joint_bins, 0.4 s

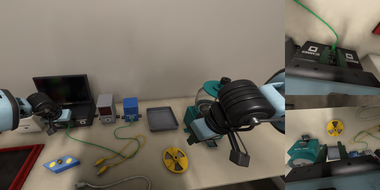R joints 126 59 -102 142 -92 79 -109, 345 -209 199, 21 7 -98, -20 98 2, 33. L joints 116 49 -123 89 -95 52 -135, 573 340 56, 28 0 -96, -2 100 -1, 25. Torso joints 475. Base. Camera 152 -9 558, 78 -8 -62, -10 -99 0

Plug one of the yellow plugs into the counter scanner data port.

113 168 137 136 131 79 96 77 152 130 126 168 120 157 197 57 127 128 128 128
